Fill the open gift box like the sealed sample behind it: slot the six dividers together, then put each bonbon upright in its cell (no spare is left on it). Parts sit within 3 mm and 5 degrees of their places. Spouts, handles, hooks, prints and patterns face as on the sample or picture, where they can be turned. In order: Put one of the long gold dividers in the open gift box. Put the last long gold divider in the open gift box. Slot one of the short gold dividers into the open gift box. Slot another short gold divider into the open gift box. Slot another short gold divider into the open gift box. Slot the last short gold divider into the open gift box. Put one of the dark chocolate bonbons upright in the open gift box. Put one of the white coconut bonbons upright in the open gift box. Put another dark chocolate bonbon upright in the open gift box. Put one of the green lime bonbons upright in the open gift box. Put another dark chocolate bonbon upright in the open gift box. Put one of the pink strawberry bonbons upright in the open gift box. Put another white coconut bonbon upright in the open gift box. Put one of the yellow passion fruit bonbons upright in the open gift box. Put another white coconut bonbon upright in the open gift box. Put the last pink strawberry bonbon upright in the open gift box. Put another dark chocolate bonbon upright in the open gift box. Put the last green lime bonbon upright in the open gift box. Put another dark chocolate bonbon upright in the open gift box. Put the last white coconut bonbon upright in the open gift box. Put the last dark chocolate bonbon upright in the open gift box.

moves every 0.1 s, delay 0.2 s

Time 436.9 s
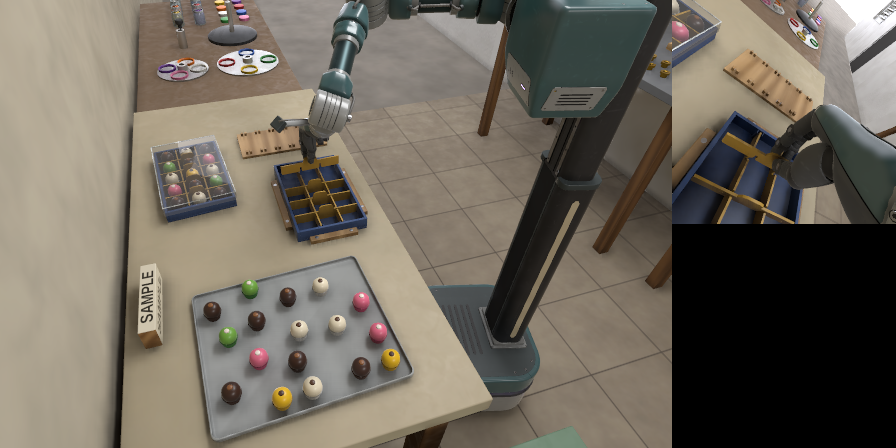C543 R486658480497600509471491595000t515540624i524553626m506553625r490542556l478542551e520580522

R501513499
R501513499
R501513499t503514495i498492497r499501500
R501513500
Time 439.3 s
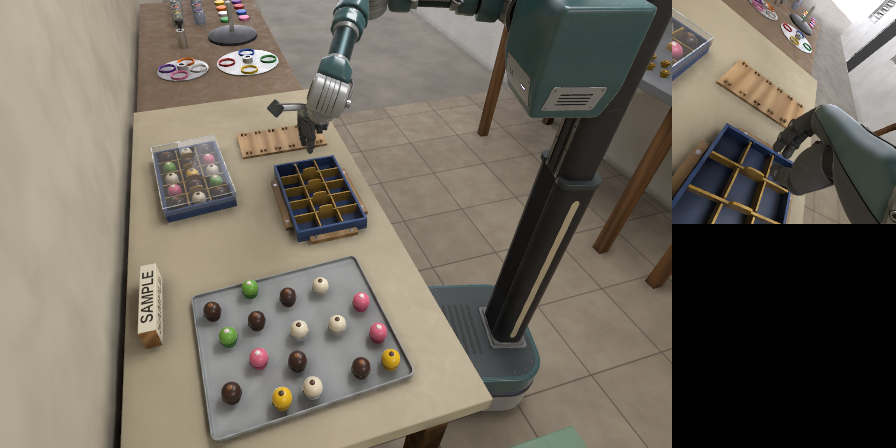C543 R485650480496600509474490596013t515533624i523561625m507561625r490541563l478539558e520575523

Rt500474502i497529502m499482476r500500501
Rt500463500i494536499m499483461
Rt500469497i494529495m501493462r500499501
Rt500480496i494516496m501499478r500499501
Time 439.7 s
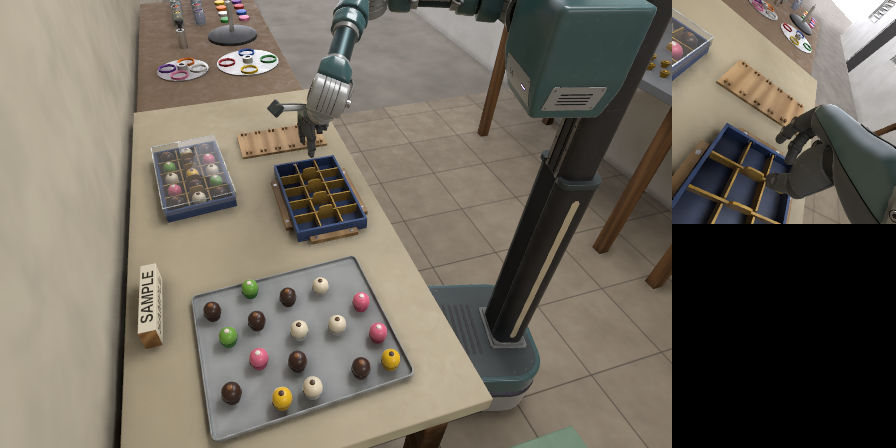C543 R485650480496600509474490596035t515514627i522583628m505546608r490541565l479539559e520575523

Ri497506498
Rm500501495
Rm500501497
B501503503
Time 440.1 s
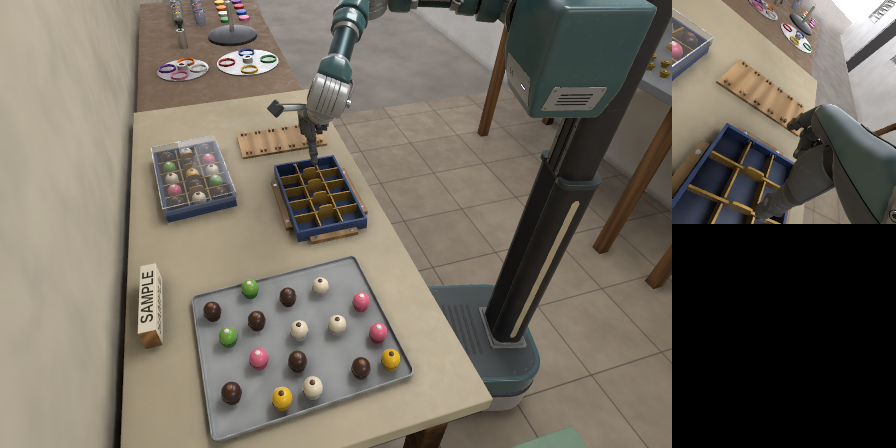C543 R485650480496600509474490596071t515488623i515605624m506542577r490540566l479539559e520575523

B503513510
B505527521
B507542532
B509553541
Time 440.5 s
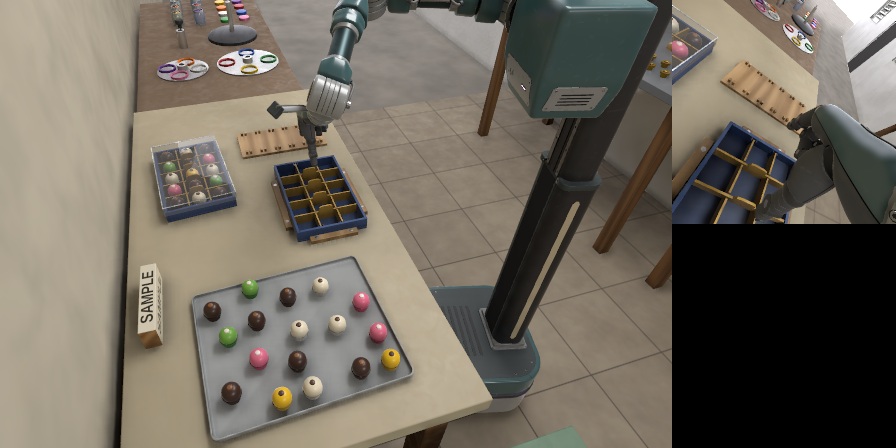C543 R485650477496600509472491596072t515488623i515605624m506543575r490540566l479539559e520575521

R501499497 B510561546
B510564548
B509562547
B509556544
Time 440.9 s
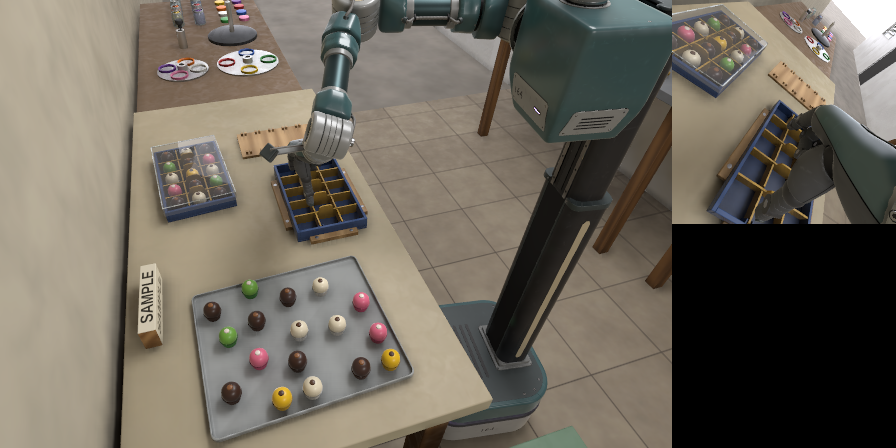C543 R483650438495599509461490592072t515488623i515605624m506543575r490540566l479539559e513576490

B508547537
B506535528
B503521516
hold
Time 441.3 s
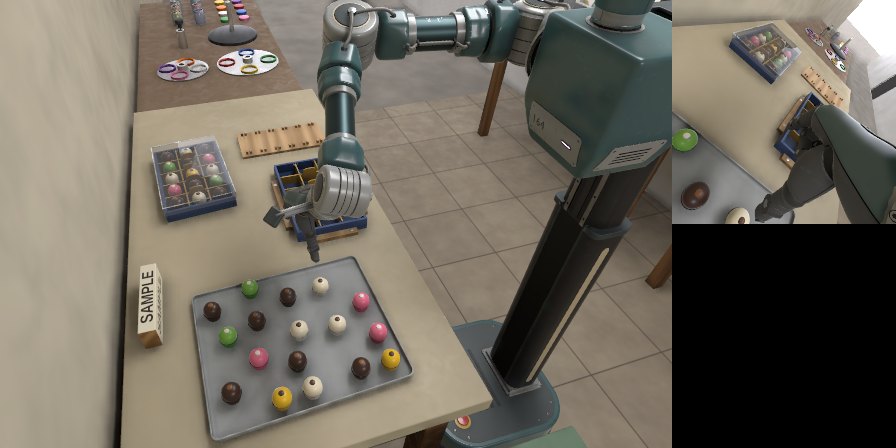C543 R485649403494599508452490587072t515488623i515605624m506543575r490540566l479539559e509575454

hold
hold
hold
hold
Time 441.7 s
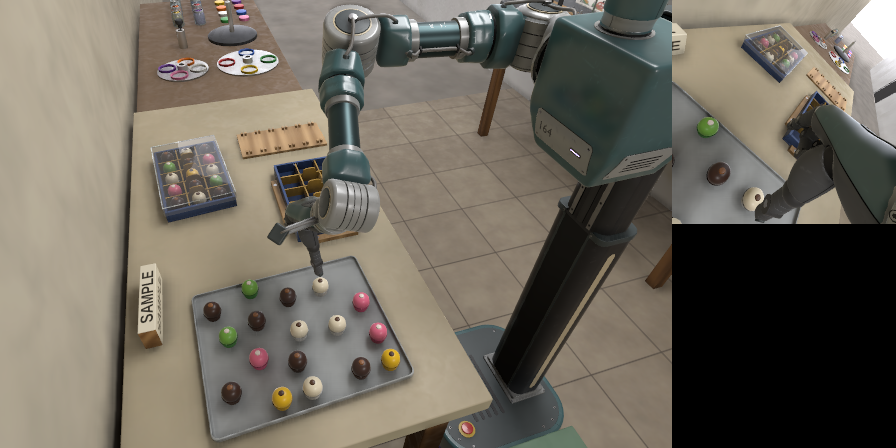C543 R487649395494599508449490586072t515488623i515605624m506543575r490540566l479539559e509575445

hold
hold
hold
hold
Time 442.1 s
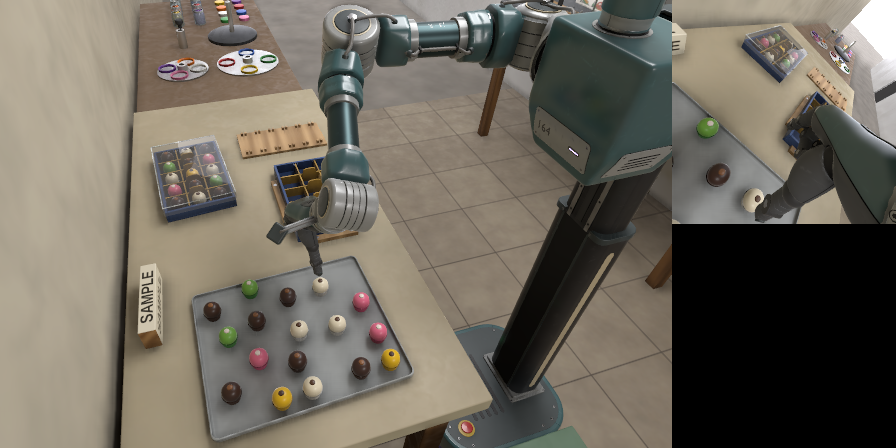C543 R486650395494599508449490586072t515488623i515605624m506543575r490540566l479539559e509575445

hold
hold
hold
hold
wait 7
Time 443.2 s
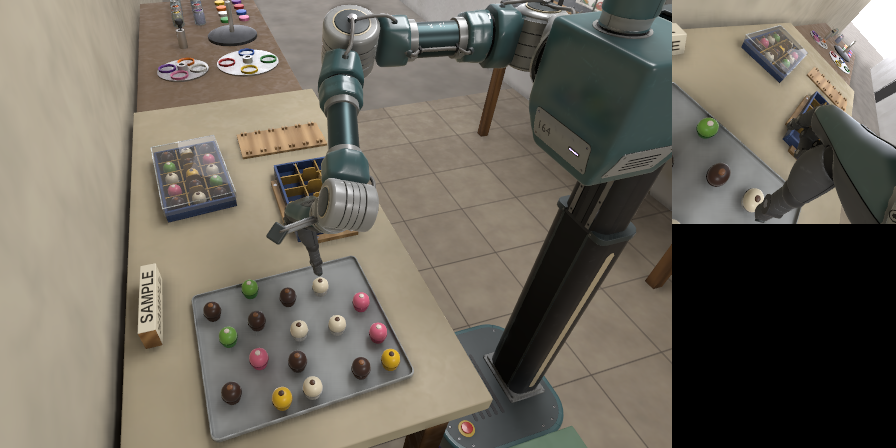C543 R486650395494600508449490586072t515488623i515605624m506543575r490540566l479539559e509575445

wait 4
R501500498500497500500t500510501i499495501
R500501496500495500500t500516501i499489501
R499501495500493499500t500515501i500488501
R498501495499492499500t500513500i500491499
R498501495499491499500t500514500i500491499
R498502495499491500500t500513500i500489500
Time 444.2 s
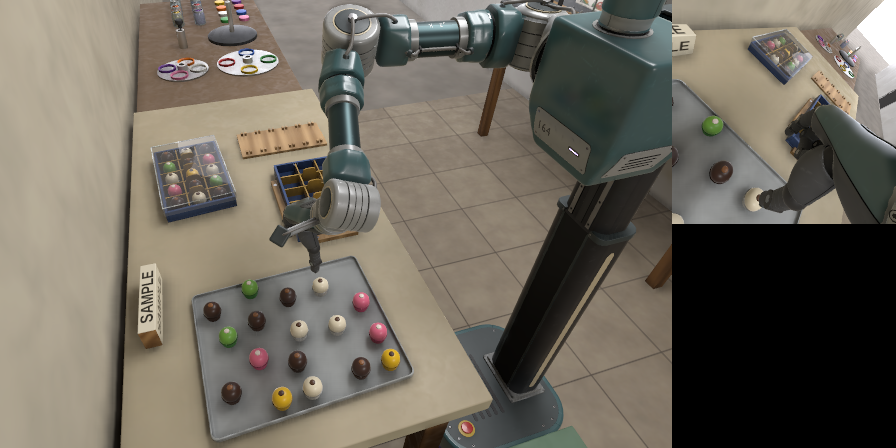C543 R486650394494600508444490583051t515502624i515593626m506543575r490540566l479539559e509575445

R499502495500492500500t500512500i500487500
R499501495500492500500t500503500i500488500
R499501495500492499500t501502500i501496500m500500499
R498501495499491499500t500498500i500499500
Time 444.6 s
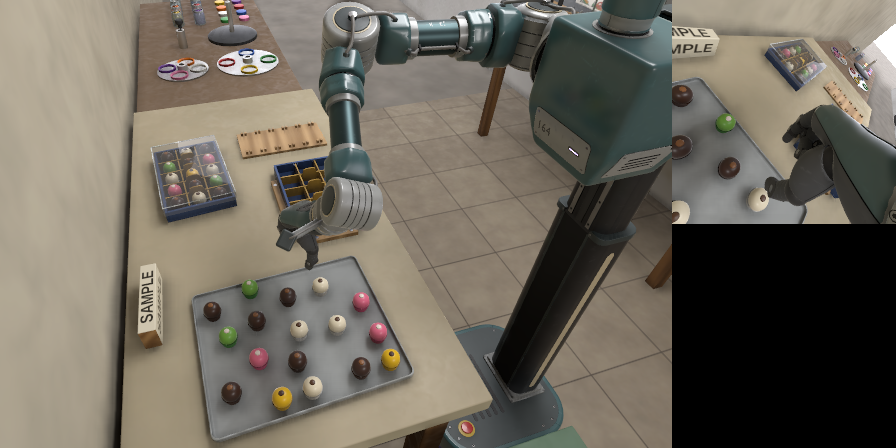C543 R485651392494600506435492575029t515518624i515580625m506543575r490540566l479539559e509574446

R498501495499491499500t500503500i500498500
R498501495499491500500t500502500i500496500
R498501495500492500500i500498500m500500501
R499502495500492499500t500503500i500497500
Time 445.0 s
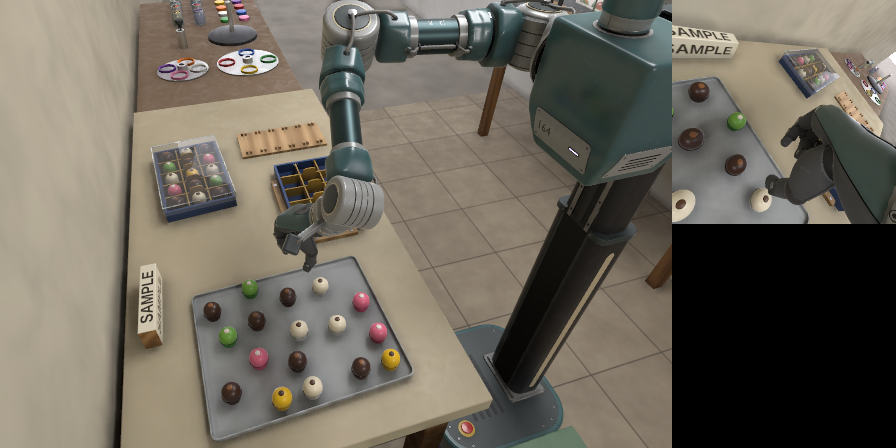C543 R484652390495600505426493567025t515519624i515574625m506543574r490540566l479539559e509574447

R499502495499492499500t500501500i499500500
R498502495499492499500i499500500
R498501495499492500500i500501500
R498501495500491500500
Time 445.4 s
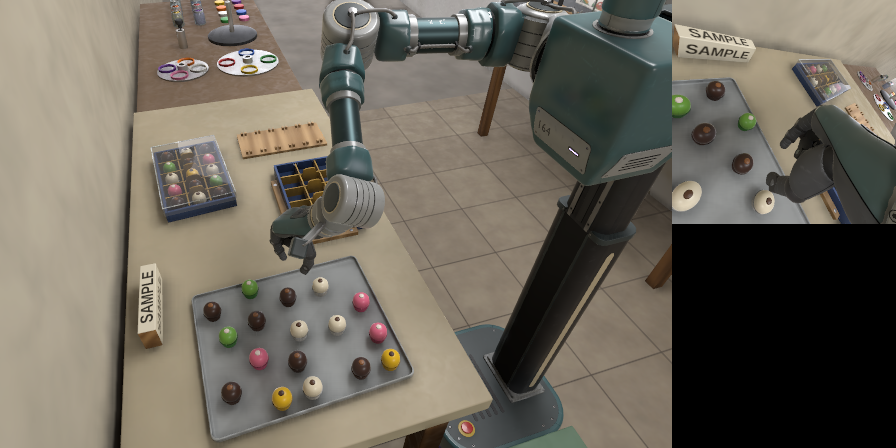C543 R482652388496600503419495558020t515522624i515571625m506543574r490540566l479539559e509573448

R499502495499491499500
R499502495499492499500
R498503495499492499500
R498506495500492500500
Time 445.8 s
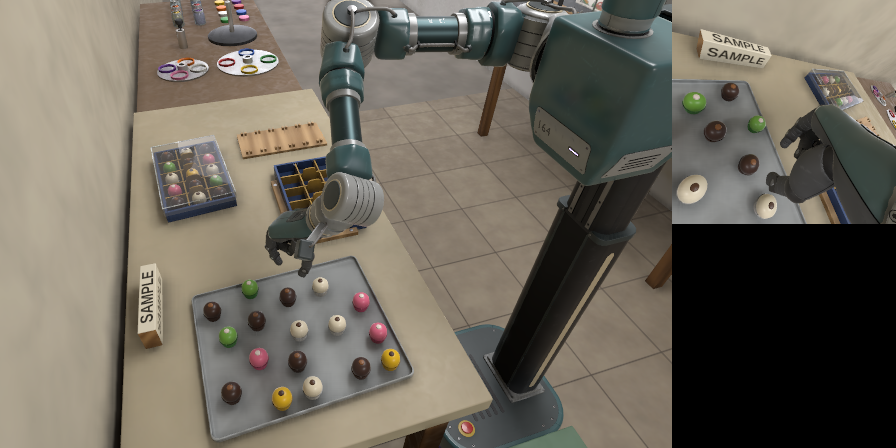C543 R481653386496600502412496548021t515522624i515572625m506543575r490540566l479539559e509573449

R499512495500493500500
R500518496500494500500
R500520497500496500500
R500518499
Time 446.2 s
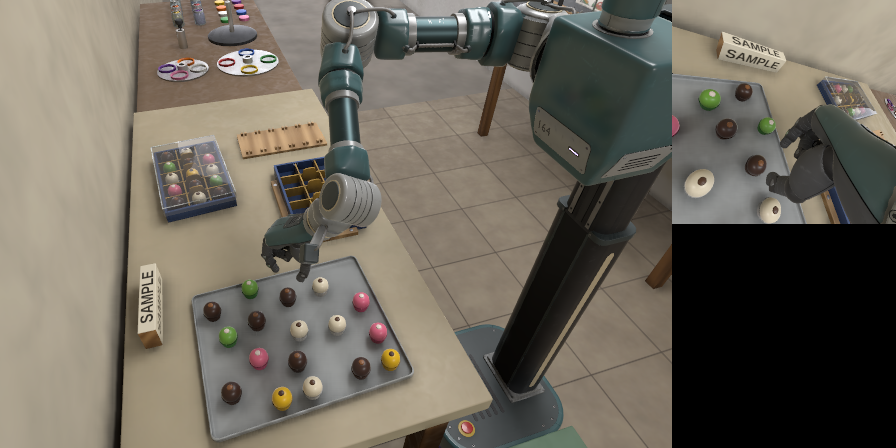C543 R480656384497600501408497538021t515522624i515572625m506543575r490540566l479539559e508574450

R501511499
R502504500499500500500
R502499499
R501499500500500500500
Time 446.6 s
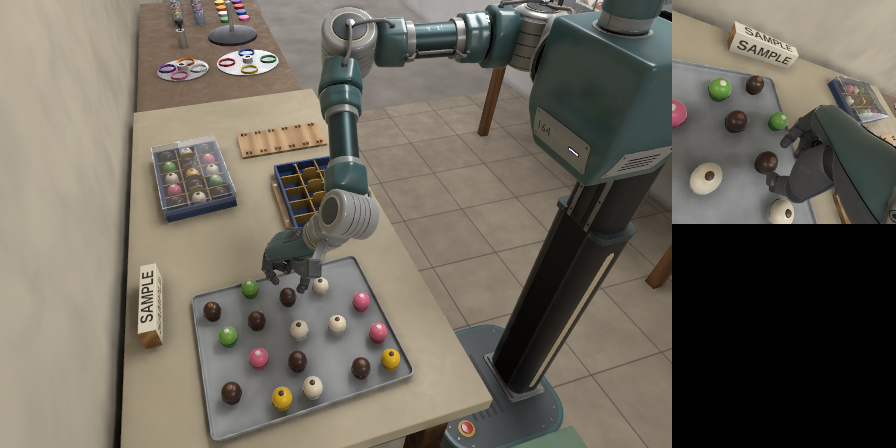C543 R480663384497600501406497535021t515522624i515572625m506543575r490540566l479539559e509578449

R501499499
R500502499
R500507498
R500511498
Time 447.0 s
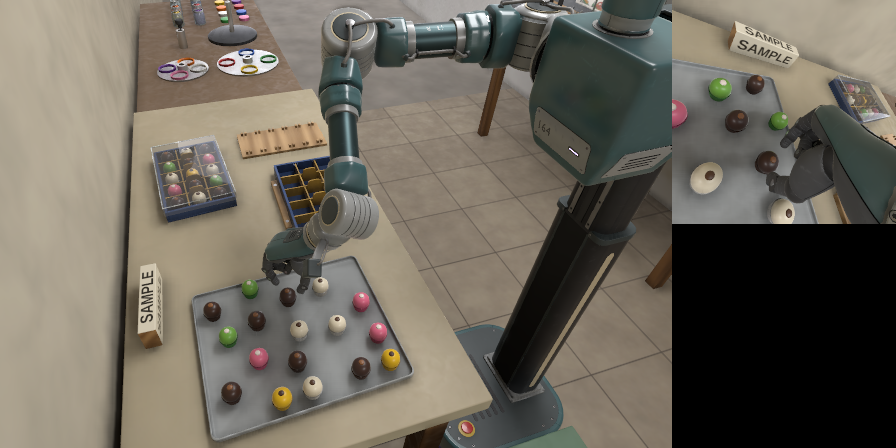C543 R480663384498600501406497535021t515522624i515572625m506543575r490540566l479539559e509578449

R501513498
R501511499t500505500i500495500
R501508500
R501504500t500505500i500495500
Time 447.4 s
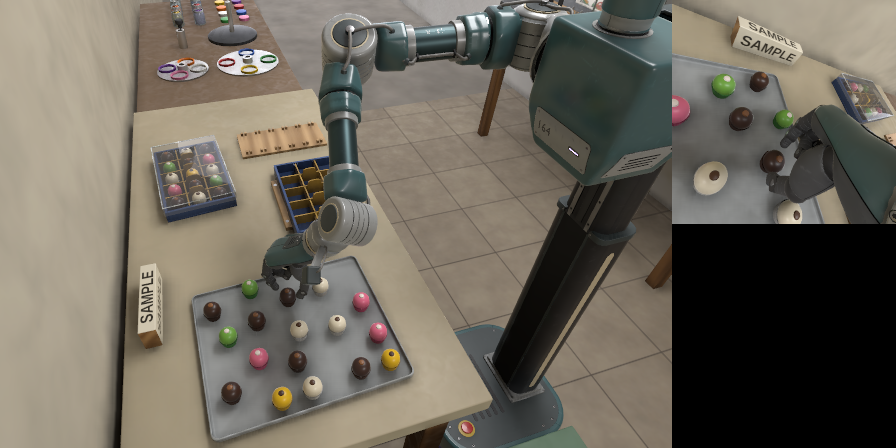C543 R479667383498600501406497535021t515522624i515572625m506543575r490540566l479539559e509580448

Rt500501500i500495500
Rt500503499i500496499m500500499
Rt500507498i501493498m500500497r500500497l500500498
hold
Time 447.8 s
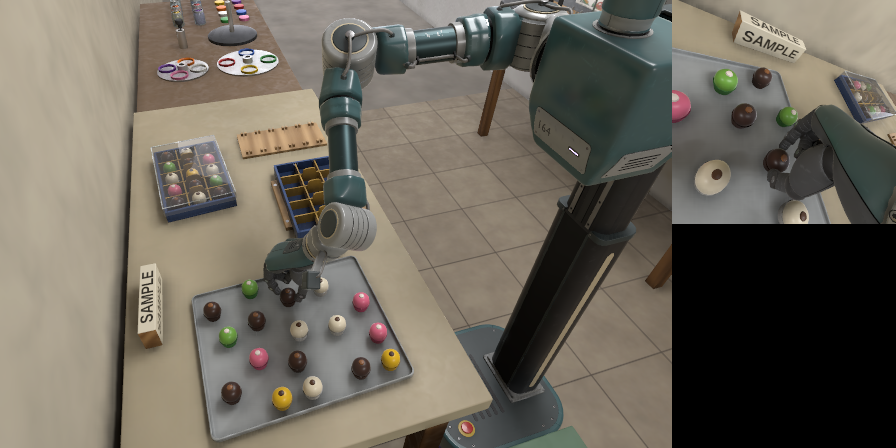C543 R479669383497600501406497535015t515526625i515569626m506543575r490540566l479539559e509582447

Rt500508499i501493499m500500497r500500497l501500497
Rm500500497r500500497
R501495500m500500497l501501498
R501487500m500500497r500500497l500500498
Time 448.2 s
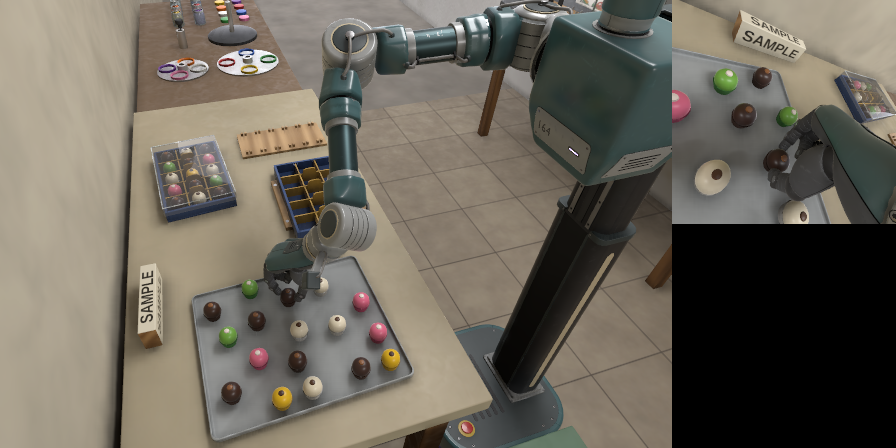C543 R479669383498600501406497535014t515526624i515567625m506543572r490540563l479539557e509582447

R501474502
R501462505m500500497r500501498l500501498
R499462517
R498474535501501500500
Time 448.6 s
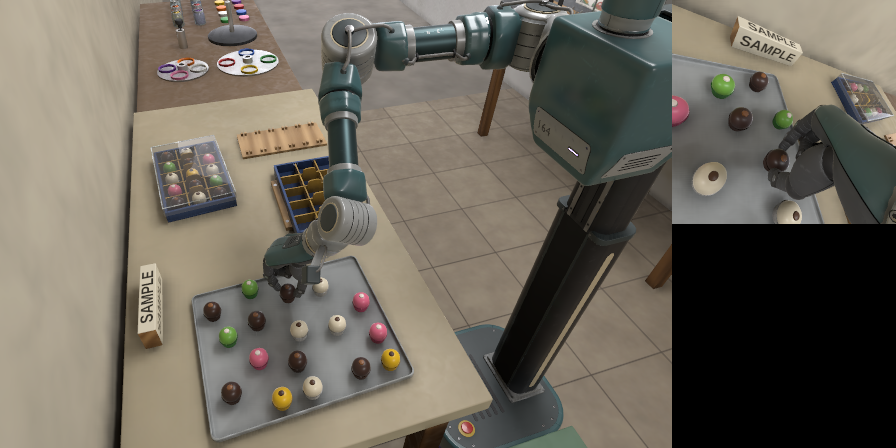C543 R479664384498600501406497535013t515527624i515567626m506544568r490540560l479540554e509579449

R497488549501502500500t501507498m500501498r500501499l500501499
R496496555500502500500
R496499555500502500500
R496500554r499501499
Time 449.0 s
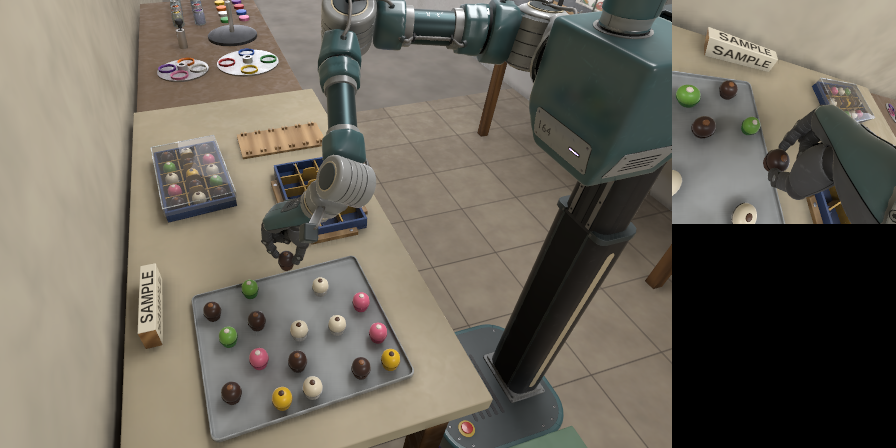C543 R478653396497600501407497536014t515527624i515567626m506544565r490541558l479541553e508571462

R497499553500502500500
R497500554
R496499555500502500500
R496500555501502500500e521497546
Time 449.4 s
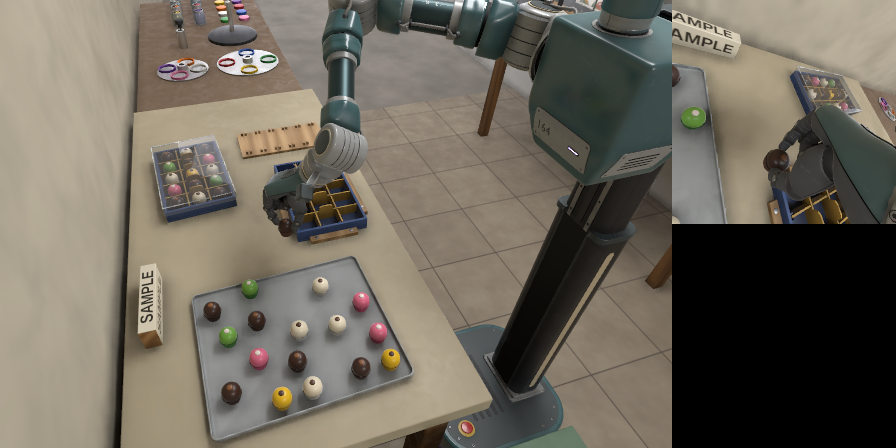C543 R477653416497600501407497538014t515527624i515567626m506545564r490542557l478542552e512569482

R496499554e524497545
R496499554500502500500e528505546
R496499555500502500500e533511549
R496500555
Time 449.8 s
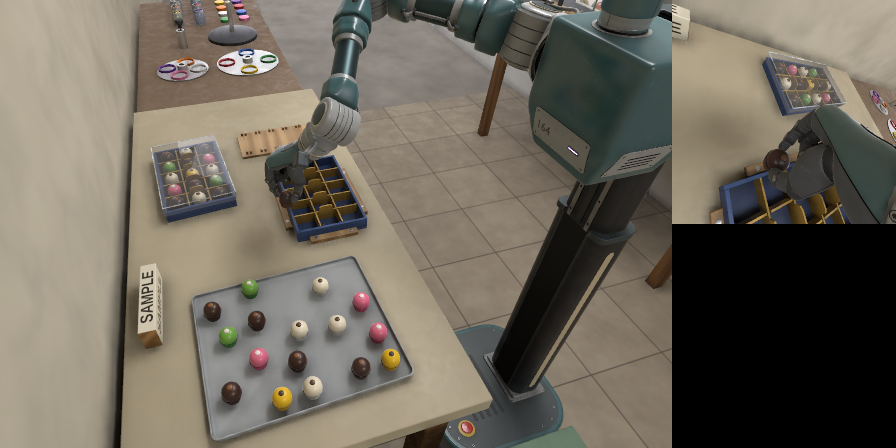C543 R475653438498600501409498540014t515527624i515567626m506545564r490542557l478542552e520568501

R496499555501502501500
R496499554
R497504551500502500500e534513530
R497513545500502500500
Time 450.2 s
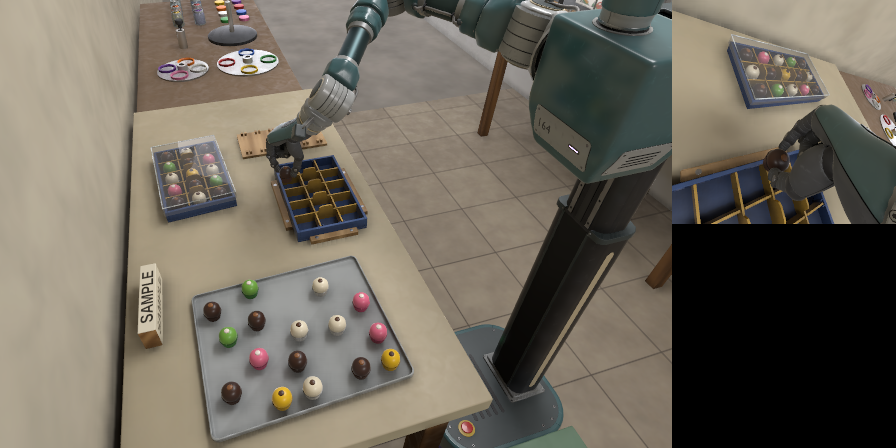C543 R473653463498600501410498543014t515527624i515567626m506545564r490542557l478542552e534571518

R498519532
R499519515
R501515504
hold
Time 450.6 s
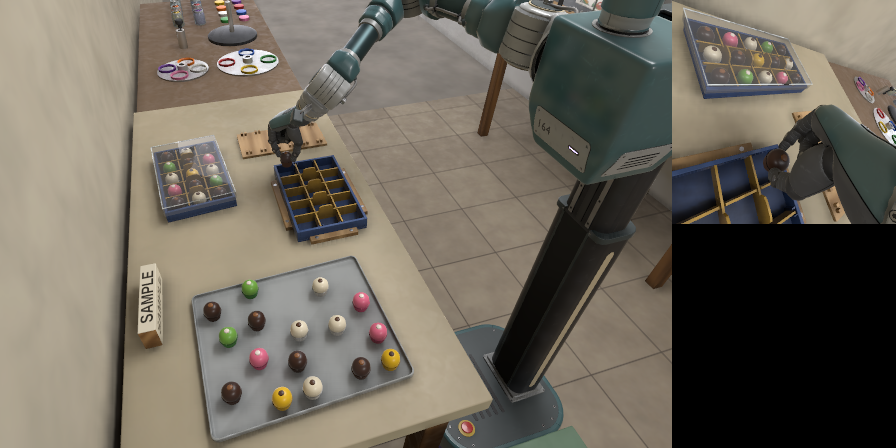C543 R472658481498600501411498545014t515527624i515567626m506545564r490542557l478542552e545576528

hold
Rt502506499
R501499499
R501500499
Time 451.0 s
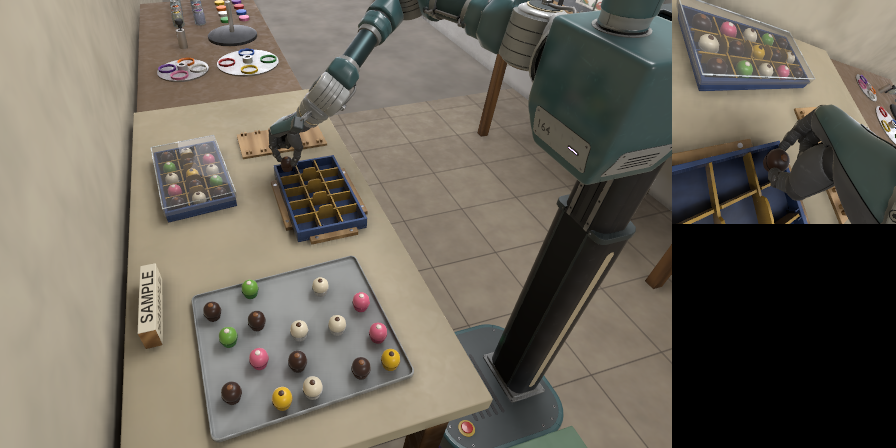C543 R472662482498600501411497545014t515527624i515567626m506545564r490542557l478542552e544577527

R502505498
R503511498
R503514499
R502512499
